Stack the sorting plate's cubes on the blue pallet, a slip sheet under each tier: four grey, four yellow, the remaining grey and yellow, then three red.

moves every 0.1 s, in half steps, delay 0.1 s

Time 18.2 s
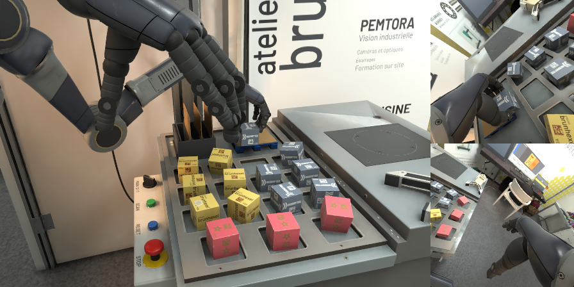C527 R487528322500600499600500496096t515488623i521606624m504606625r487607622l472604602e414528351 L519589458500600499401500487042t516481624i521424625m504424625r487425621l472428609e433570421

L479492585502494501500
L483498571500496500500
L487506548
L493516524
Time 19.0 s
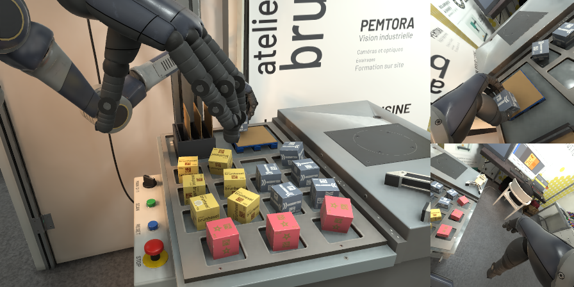C527 R487528322500600499600500496096t515488623i521606624m504606625r487607622l472604602e414528351 L514591480500600500402500482042t516481624i521424625m504424625r487425621l472428609e434564429

L499502495512500500500
L499504490521502501500e486516489
L498502487522504502500
L497502489522504502500
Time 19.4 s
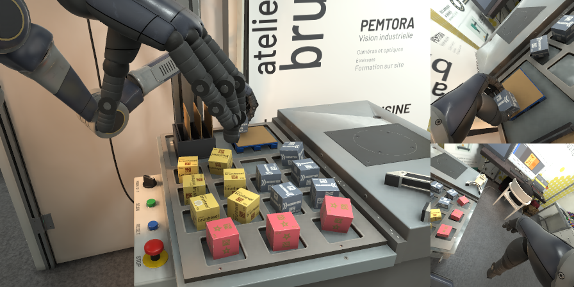C527 R487528322500600499600500496096t515488623i521606624m504606625r487607622l472604602e414528351 L514591480500600510401501483042t516481624i521424625m504424625r487425621l472428609e432566428

L500504488522504502500
L500504488521502501500t499486498i499508499m500505499r501502500
L498506492512502500500t500495500i500503500m500502500r500501500
L498506496504500500500t500501500i500499500m500499500r500499500l500499500
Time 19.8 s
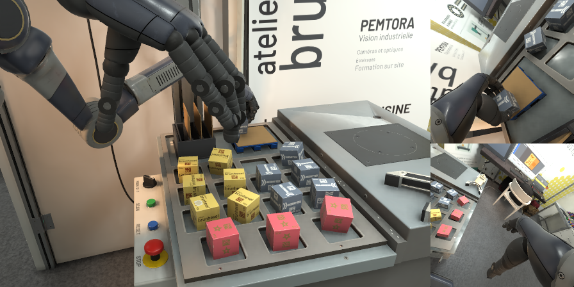C527 R487528322500600499600500496096t515488623i521606624m504606625r487607622l472604602e414528351 L514593478499597525401503486043t515482624i521424625m504424625r487425622l472428609e430570424

L498504499t500502500i500498500m500498500r500498500l500497500
L498504499t500502500i500497500m500496500r500496500l500496500
Lt500503500i500496500m500496500r500496500l500495500
L498494499t500504500i500496500r500495500l500491500
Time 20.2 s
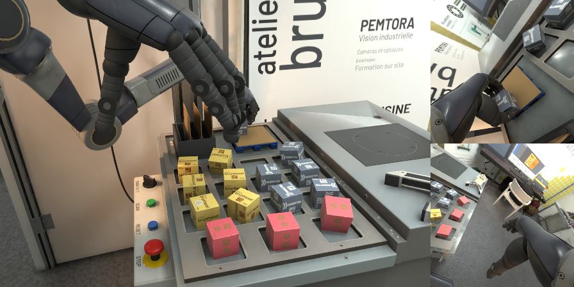C527 R487528322500600499600500496096t515488623i521606624m504606625r487607622l472604602e414528351 L514594478499597526401503486048t515485624i521421625m504421625r487422622l472424609e429571423

L498474496i500498500m500498500l500492500
L501454487t500503500i500498500m500497500r500497500l500494500
L510460450496502500500i500498500
L518478413493502500500
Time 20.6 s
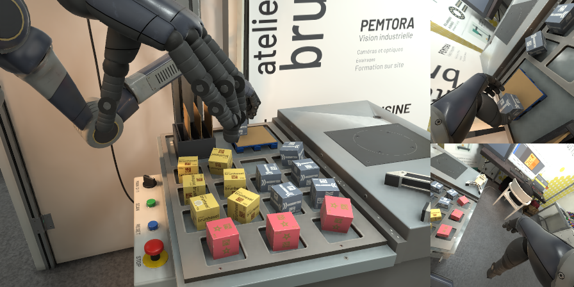C527 R487528322500600499600500496096t515488623i521606624m504606625r487607622l472604602e414528351 L515588476499597526401503486056t515489624i521418625m504418625r487417622l472415610e430570424

L522492399488500500500
L521500396486502501500
L521506396484502500500
L521506396482502499500e505510477
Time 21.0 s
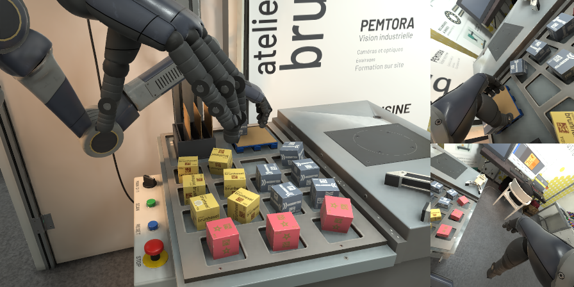C527 R487528322500600499600500496096t515488623i521606624m504606625r487607622l472604602e414528351 L519587453499599517401501487058t515489624i521417625m504417625r487417622l472415610e432573418

L521506396482502499500e505508480
L523506397484502500500e508508479
L522506399487502499500
L520508405488502500500
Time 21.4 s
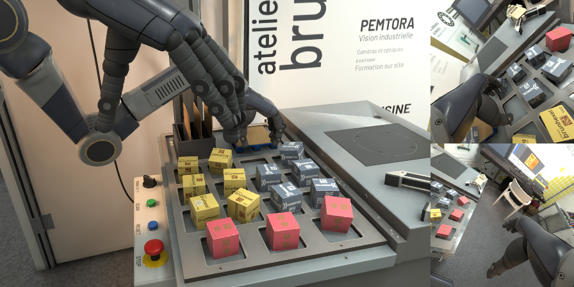C527 R487528322500600499600500496096t515488623i521606624m504606625r487607622l472604602e414528351 L525589430500600504401501488058t515489624i521417625m504417625r487417622l472415610e433575413

L514508427
L508508451
L504506474
hold
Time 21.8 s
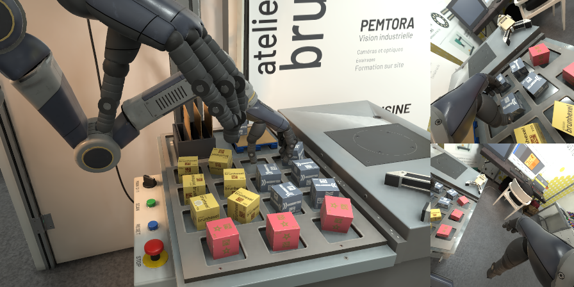C527 R487528322500600499600500496096t515488623i521606624m504606625r487607622l472604602e414528351 L528591415500600500401500489058t515489624i521417625m504417625r487417622l472415610e434577408

L498498499
hold
L498500499
L498516499
L498532499500498500500t500499500r500502500l500502500
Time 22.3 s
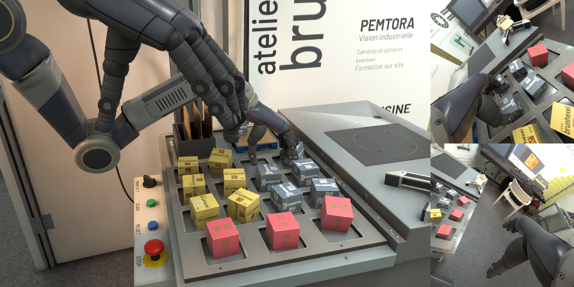C527 R487528322500600499600500496096t515488623i521606624m504606625r487607622l472604602e414528351 L528592415500600500401500489058t515489624i521417625m504417625r487417622l472415610e434577408

L498534499t500494500i500503500m500501500
L499528497t500496500m500503500r500503500
L498516499t500495500i500507500m500510500r500505500l500504500
L498508499t500496500i500505500m500505500r500505500
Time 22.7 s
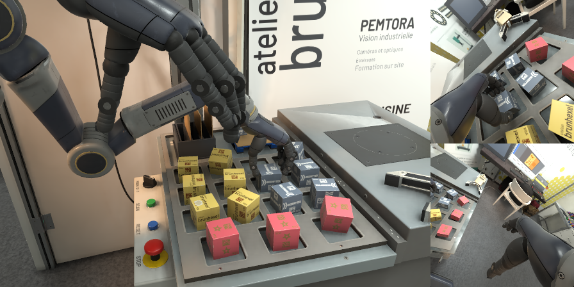C527 R487528322500600499600500496096t515488623i521606624m504606625r487607622l472604602e414528351 L528599415500600500401500488051t515485624i521419625m504419625r487419622l472417610e432578406

Li500505500m500505500r500505500
L497496498t500498500i500501500m500501500r500506500l500506500
L498484499t500490499i500505500m500503500
L500470504t501482497i500508499m500504499r500502499
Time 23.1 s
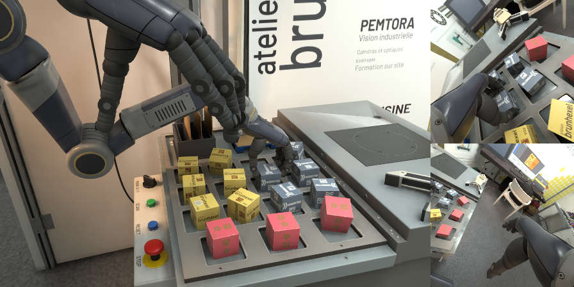C527 R487528322500600499600500496096t515488623i521606624m504606625r487607622l472604602e414528351 L528599415500600500401500488046t516484625i521423625m504424625r487425622l472423610e431579405

L499460525t501479496i500509498m500505499r501503499
L499456551t500479496i500512498m500507499l500502500
L501460575r500503500l500503500
L501464594500498500500e519472546
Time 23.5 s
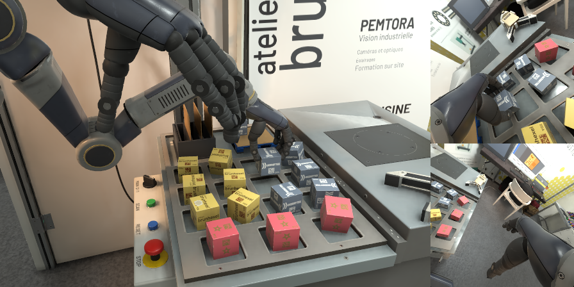C527 R487528322500600499600500496096t515488623i521606624m504606625r487607622l472604602e414528351 L528591423500600500401500488042t516482624i521424625m504425625r488425622l472426610e434576409

L502468602500496500500e517468550
L502470602
L502470602501498498500t500481496i499510498
L502470604501496498500t500482496
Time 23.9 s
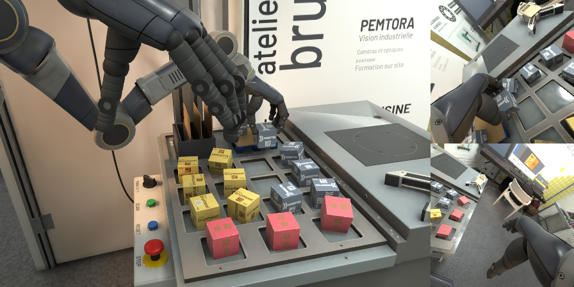C527 R487528322500600499600500496096t515488623i521606624m504606625r487607622l472604602e414528351 L529584446500600500401500486042t516482624i521425625m504425626r487426622l472428610e439569419

L502470604501496498500t500483496i500509498m501505498
L502474602501496498500t500483497
L500486600
L500504596500498500500t500480496i500510499m500506499r501503499
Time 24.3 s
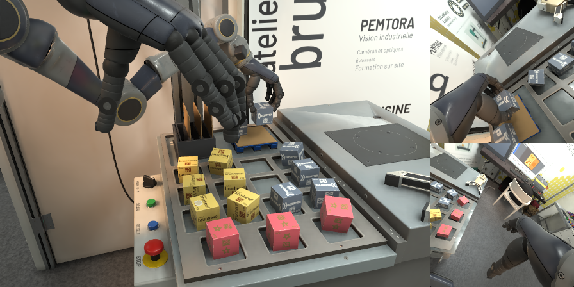C527 R487528322500600499600500496096t515488623i521606624m504606625r487607622l472604602e414528351 L530579470500600500401500483042t516482624i521425625m504425625r487426622l472428610e443559429

L500532570t500479496
L499552539503498499500i499511499
L500550516i499511498
L498536503t500481496r500502500
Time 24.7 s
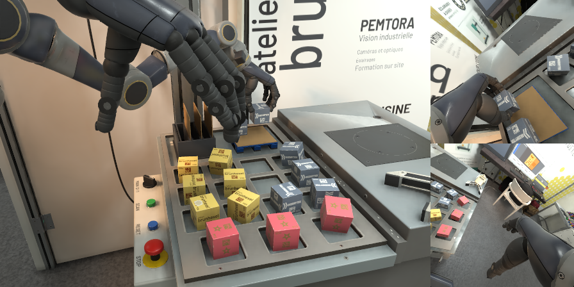C527 R487528322500600499600500496096t515488623i521606624m504606625r487607622l472604602e414528351 L530587484500600499402500482042t516482624i521425626m504425625r488426622l472428610e446552434

L497518498t499483497i500510498
Lt499484497i500509498m500505499
hold
Lt500484497
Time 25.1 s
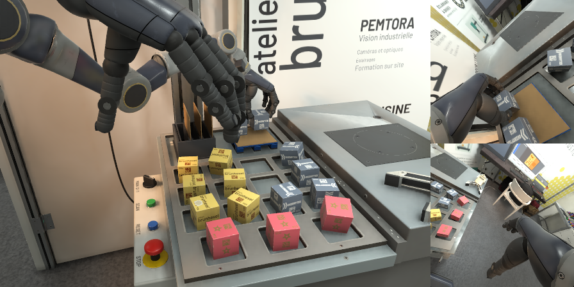C527 R487528322500600499600500496096t515488623i521606624m504606625r487607622l472604602e414528351 L530591484500600500402500482042t515482624i521425625m504425625r487425622l472428610e446553433

L499500497t500488498i500506499m500504499
L498508499498502499500t500496500i500502500m500501500r500501500
L497514498496504500500t500501500i500499500m500499500r500499500l500499500
L497510498t500502500i500498500m500498500r500498500l500497500
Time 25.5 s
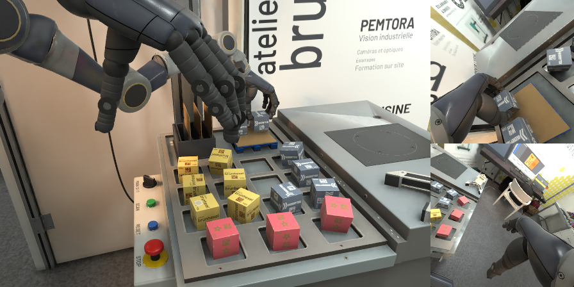C527 R487528322500600499600500496096t515488623i521606624m504606625r487607622l472604602e414528351 L530592484500600499401500483044t515483625i521424625m504425626r487425622l472428610e446553433

L498502499t500502500i500497500m500497500r500496500l500496500
Lt500503500i500496500m500496500r500495500l500495500
L498494499t500503500r500495500l500492500
L499476497r500497500l500492500
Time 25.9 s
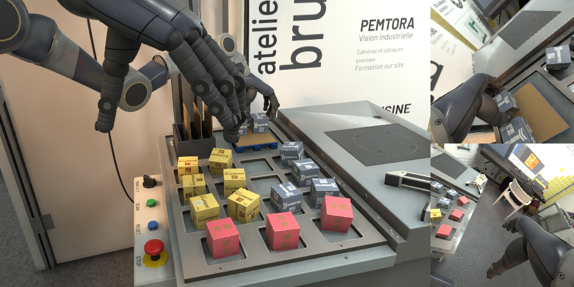C527 R487528322500600499600500496096t515488623i521606624m504606625r487607622l472604602e414528351 L530594484500600498401500484051t515486625i521420625m504421626r487420622l472423610e446553434

L501460491t500503500i500497500m500497500r500497500l500493499
L509462461m500497500
L520474428e497522482
L527488409500498500500
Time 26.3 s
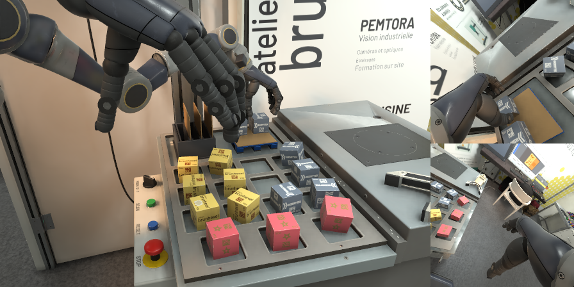C527 R487528322500600499600500496096t515488623i521606624m504606625r487607622l472604602e414528351 L532587478500600498401500484057t515489625i521417625m504417626r487417622l472415609e446553433

L528498404
L527504406500498500500
L527506406502498501500
L528506404502498501500
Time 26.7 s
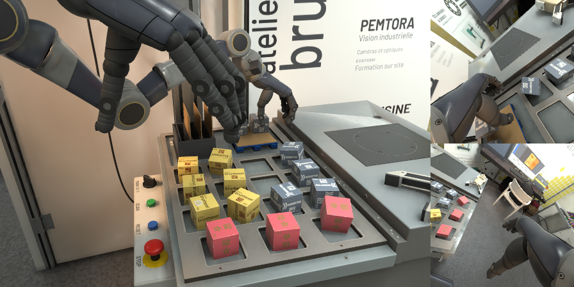C527 R487528322500600499600500496096t515488623i521606624m504606625r487607622l472604602e414528351 L539587458500600499402500482058t515490625i521417625m504417626r487417622l472415609e446560426

L529504405500498500500
L529504405500498500500
L528506407502496501500
L525508412
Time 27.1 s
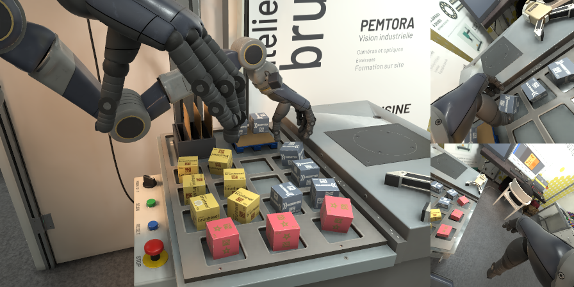C527 R487528322500600499600500496096t515488623i521606624m504606625r487607622l472604602e414528351 L545588437500600500402500480058t515490625i521417625m504417626r487417622l472415609e448564418

L524506418
L517506438e508502486
L510508460
L505504480
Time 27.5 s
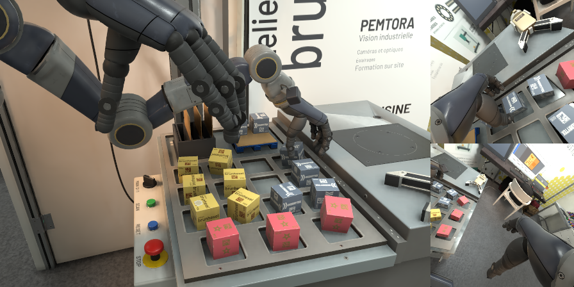C527 R487528322500600499600500496096t515488623i521606624m504606625r487607622l472604602e414528351 L550591421499600500402500479058t515490625i521417625m504417626r487417622l472415609e451565413

hold
L498498499501500498500
hold
L498500499
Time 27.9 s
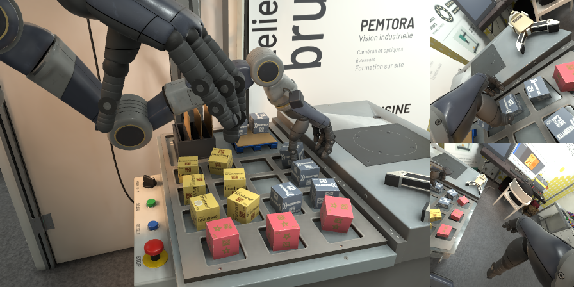C527 R487528322500600499600500496096t515488623i521606624m504606625r487607622l472604602e414528351 L551591420500600500402500479058t515490625i521417625m504417626r487417622l472415609e452566412

L498516499
L497534498500498500500t500499500r500501500l501502500
L497536498t500494500i500503500m500502500
L498526499t500497500m500504500r500503500l500505500
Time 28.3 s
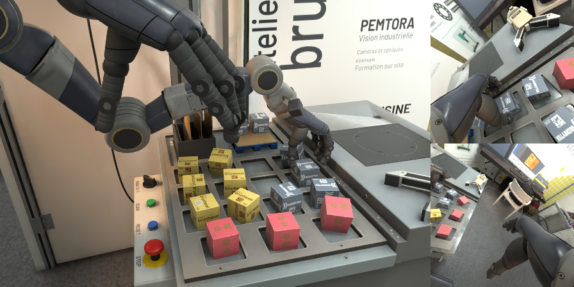C527 R487528322500600499600500496096t515488623i521606624m504606625r487607622l472604602e414528351 L551596420500600500402500478057t515489625i521417625m504417626r487417622l472416609e451567411

L498516499t500495500i500506500m500505500r500505500l500506500
L499506497t500496500i500505500m500505500r500505500l500506500
L499500497t500496500i500505500m500505500r500505500l500505500
L498496499t500501500i500505500m500505500r500505500
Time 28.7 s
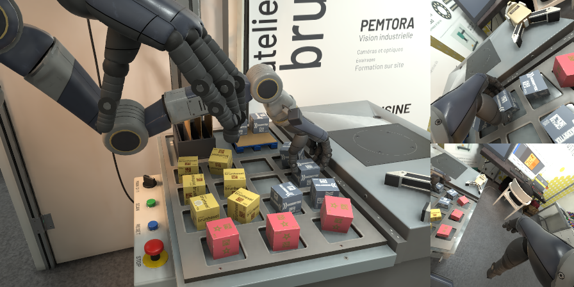C527 R487528322500600499600500496096t515488623i521606624m504606625r487607622l472604602e414528351 L551600420500600500402500478046t515484625i521423626m504423626r487422622l473423609e450568410

L498486499t500493499i500503500m500501500r500505500l500503500
L498470499t501484497i500506499m500502499
L496452500t501477495i500508498m500502498r500503499
L492438505t500480496m500504498r500504499
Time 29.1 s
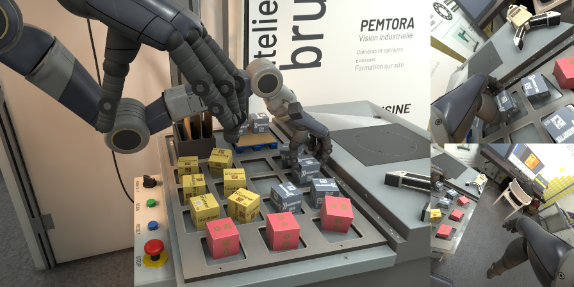C527 R487528322500600499600500496096t515488623i521606624m504606625r487607622l472604602e414528351 L551595420500600500402500478043t516483624i521424626m504424625r487425622l472426609e450567411

L484424518500502500500t500480496i499512498m501507499l500503500
L473422533r501504499
L459444552500502500500
L447472568
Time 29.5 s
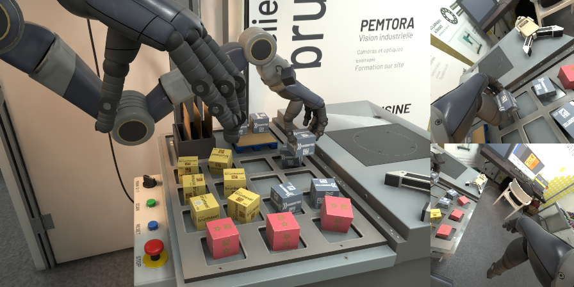C527 R487528322500600499600500496096t515488623i521606624m504606625r487607622l472604602e414528351 L546580426500600500402501479042t516482624i521425625m504425625r487426622l472429609e452564414

L440496576500502500500e462508528
L439512578
L440518576500502500500
L440518576
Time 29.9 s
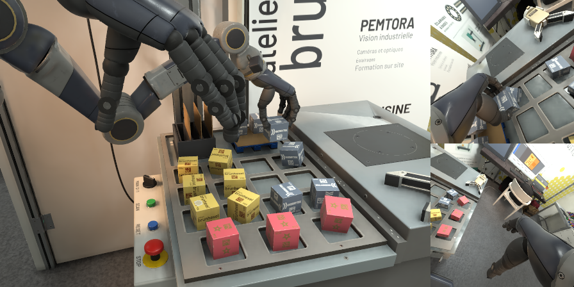C527 R487528322500600499600500496096t515488623i521606624m504606625r487607622l472604602e414528351 L534580443501600500402501480042t516482624i521425625m504425625r488426622l472429609e444566420

L440518576499502502500
L442520572t499481496i500511498m500505498
L451522562
L462524547
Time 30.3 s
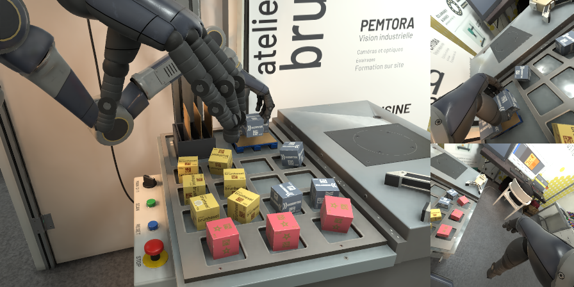C527 R487528322500600499600500496096t515488623i521606624m504606625r487607622l472604602e414528351 L521585460500600500402500482042t516482624i521425625m504425625r488426622l472429609e436568423

L477526526
L490524508
L496514502t499480496m500505499
hold
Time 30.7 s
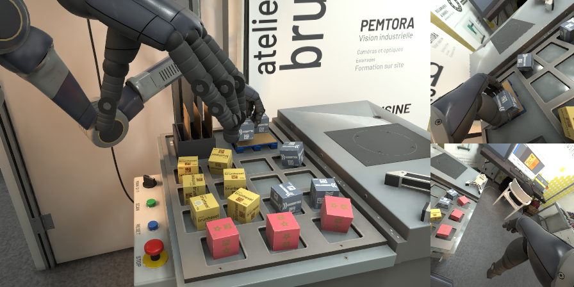C527 R487528322500600499600500496096t515488623i521606624m504606625r487607622l472604602e414528351 L517591465500600499402500482042t516482624i521425625m504425625r488426622l472429609e433570423

L498496499
hold
hold
L499498497501502498500
L499504497503502499500t500490498i500506499m500503499r500502500
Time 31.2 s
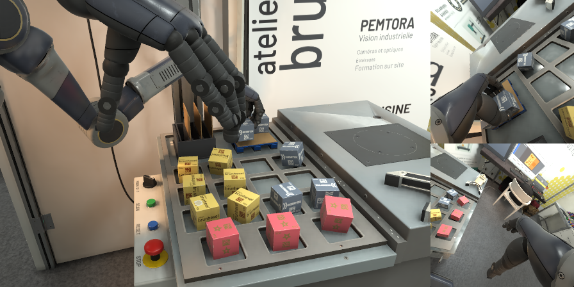C527 R487528322500600499600500496096t515488623i521606624m504606625r487607622l472604602e414528351 L517591465500600500402500482042t516482624i521425625m504425625r488425622l472429609e433570423

L497514498503502502500t501500500i500501500m500501500r500501500
L498516496503504502500t500501500i500498500m500498500r500498500l500498500
L498508496t500502500i500497500m500497500r500497500l500497500
Lt499502500i500496500m500496500r500495500l500495500
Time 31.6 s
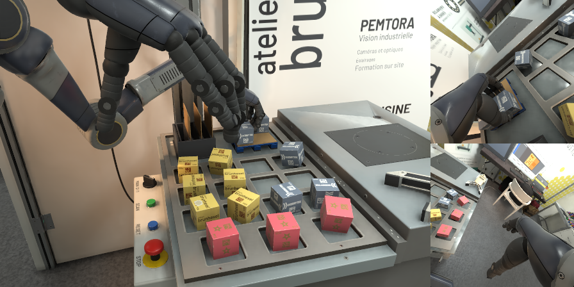C527 R487528322500600499600500496096t515488623i521606624m504606625r487607622l472604602e414528351 L517594465499600502401500484046t516484624i521423625m504423625r488424622l472428609e433570422

Lt499505500i500495500m500495500r500494500l500491500
L499486497t499504500i500497500l501492500
L499464497t500502500
L513458487501506498500t500502500i500498500m500498500r500498500l500495500
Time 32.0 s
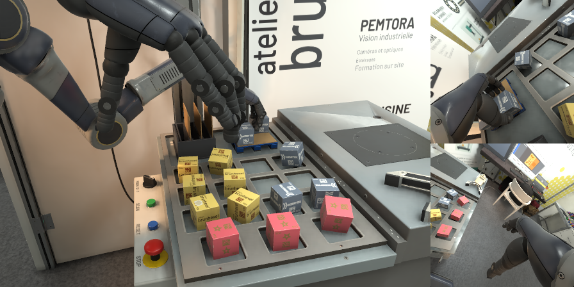C527 R487528322500600499600500496096t515488623i521606624m504606625r487607622l472604602e414528351 L517592465499600502401500484055t515489624i521419625m504418625r487418622l473419609e433570422

L532468466501518494500t500501500
L542484458501528491500
L538496460500532488500
L534500467501534487500
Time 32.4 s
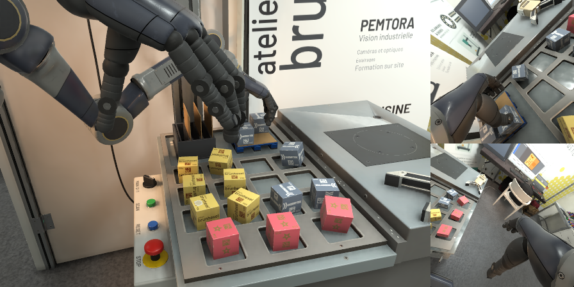C527 R487528322500600499600500496096t515488623i521606624m504606625r487607622l472604602e414528351 L525586458505600502400505500058t515489624i521417625m504417625r487417622l472414609e436568423

L532502466501536487500
L532502466501534487500
L531504468501534487500
L532504466503534488500
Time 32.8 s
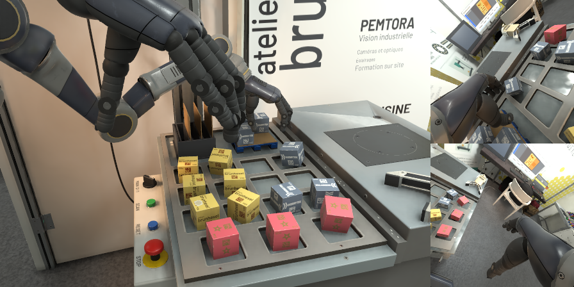C527 R487528322500600499600500496096t515488623i521606624m504606625r487607622l472604602e414528351 L533587451515599501405514526058t515489624i521417625m504417625r487417622l472414609e439567423

L535504465503532488500
L535506465502524489500
L532508470499512495500e515490502
L521508477499504497500e511492502
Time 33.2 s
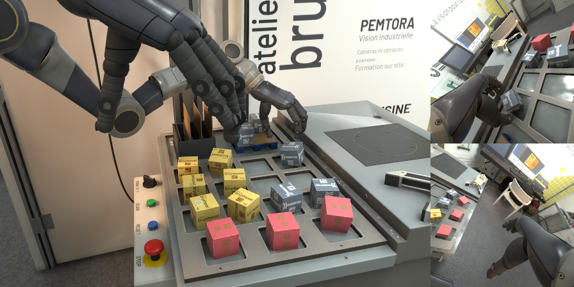C527 R487528322500600499600500496096t515488623i521606624m504606625r487607622l472604602e414528351 L541589443522597498414521546058t515489624i521417625m504417625r487417622l472414609e443564423

Le505498499
L499498497500500500500
hold
hold
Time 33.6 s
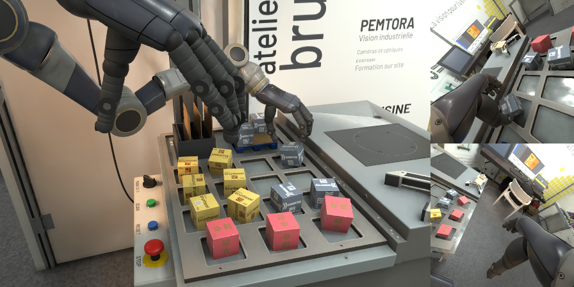C527 R487528322500600499600500496096t515488623i521606624m504606625r487607622l472604602e414528351 L543590442523597498414521547058t515489624i521417625m504417625r487417622l472414609e445563423

L500516496
L504532493
L506534494503500499500
L504526498t500495500i500504500m500504500r500504500l500505500
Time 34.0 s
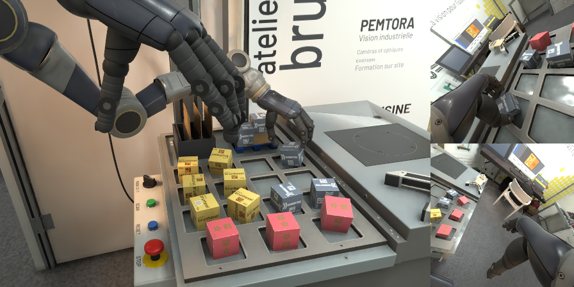C527 R487528322500600499600500496096t515488623i521606624m504606625r487607622l472604602e414528351 L544595441523597498414521547058t515489624i521417625m504417625r487417622l472414609e445564423

L501516498t500494500i500510500m500510500r500510500l500506500
L501506498i500505500m500505500r500505500l500506500
Lt500496500i500505500m500505500r500505500l500506500
Li500502500m500501500r500505500l500507500
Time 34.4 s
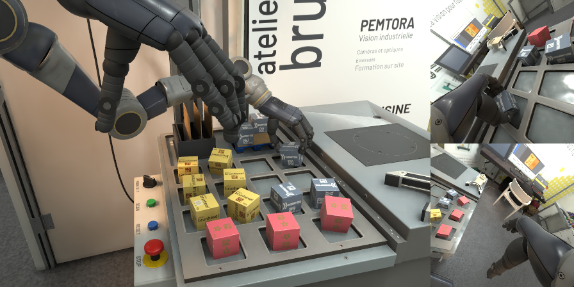C527 R487528322500600499600500496096t515488623i521606624m504606625r487607622l472604602e414528351 L545598441523597498414521547046t515485624i521423625m504423625r487424622l472421609e445564422

Lt500490499i500506499m500503500
L498496499t501482497i500509498m500504499r500503499
L498486499t501479496i500510498r500503499
L497474501500498500500t501479496i500511498m501506499l500502500
